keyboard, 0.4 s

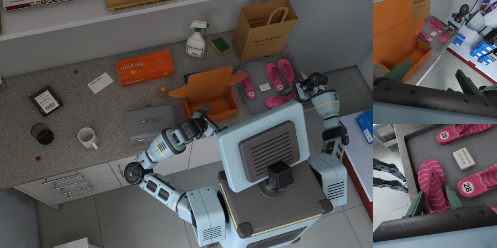R 611 1602 855, -57 82 -9, -16 0 99, 51. L 186 1344 604, 58 64 51, 69 -5 -73, 110. Base. Camera 1638, 4 92 40, 100 -4 0

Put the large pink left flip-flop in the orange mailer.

R> x5
